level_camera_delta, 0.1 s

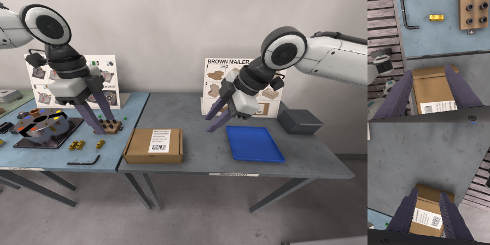R 92 293 311, -35 92 19, 3 21 -98, 40. L -266 284 300, 0 100 0, -3 0 100, 60. Base. Head -5 43. Camera 457, 0 68 73, 100 0 0

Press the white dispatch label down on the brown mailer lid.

done
